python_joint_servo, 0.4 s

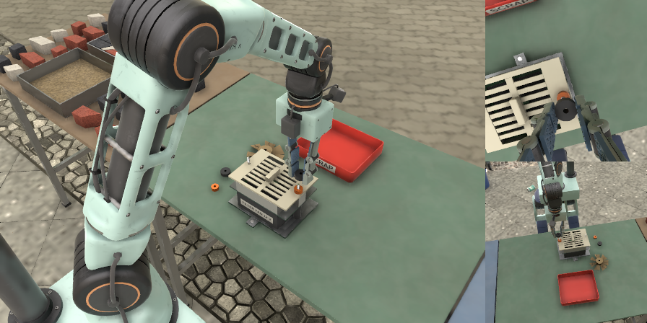R joints 33 19 35 110 -13 56 -171, 465 -27 162, 0 0 -100, -2 -100 0, 26. Torso joints 327. Base. Camera -88 -404 812, 52 52 -68, 67 -74 -6
arm.servo_j([0.585, 0.332, 0.617, 1.912, -0.227, 0.970, -2.982])
arm.gripper.move(0.026)
torso.move(0.327)
base.move(0.000, 0.000, 0.000)

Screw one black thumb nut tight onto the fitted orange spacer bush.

arm.servo_j([0.568, 0.350, 0.614, 1.930, -0.244, 0.937, -2.965])
arm.gripper.move(0.017)
